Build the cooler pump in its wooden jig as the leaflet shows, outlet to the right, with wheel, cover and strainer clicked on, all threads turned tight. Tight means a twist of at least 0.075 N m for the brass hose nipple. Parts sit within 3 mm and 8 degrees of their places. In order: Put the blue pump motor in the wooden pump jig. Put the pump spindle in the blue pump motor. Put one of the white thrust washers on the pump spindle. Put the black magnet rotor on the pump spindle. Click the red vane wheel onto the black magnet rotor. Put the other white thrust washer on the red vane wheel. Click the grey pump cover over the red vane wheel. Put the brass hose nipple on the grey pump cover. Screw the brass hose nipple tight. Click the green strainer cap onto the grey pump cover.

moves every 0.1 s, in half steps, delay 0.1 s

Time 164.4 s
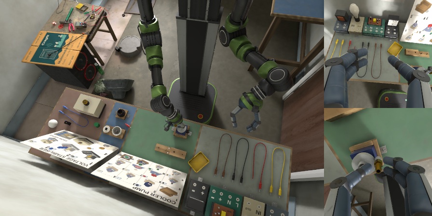C566 R491753336500600500413500549023t500478645i512518646m488518646e467677428 L565700313478571433405500531039t500529646i512472647m488472646e567679425

R500496504500382500500t500503500
R500498504500364500500t500504499
R500498504501354498500
R498498505503352499500
R498496505503350499500
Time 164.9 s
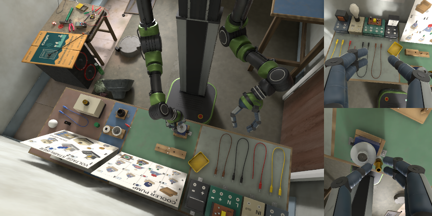C566 R491752336499600499402499478021t500480646i512518646m488518646e468673416 L565700313478571433405500531039t500529646i512472647m488472646e567679425

R498496505503350499500
R499496506503350499500
R498496505504350502500
R498496505504350502500
R496496505504350502500
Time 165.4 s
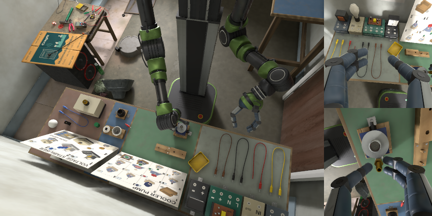C566 R490752336500600498466499406020t500480645i512518646m488518646e472665400 L565700313478571433405500531039t500529646i512472647m488472646e567679425

R496496505502350501500
R497496503501350503500
R497498503501350503500
R495498502501350503500
R496498500499350502500
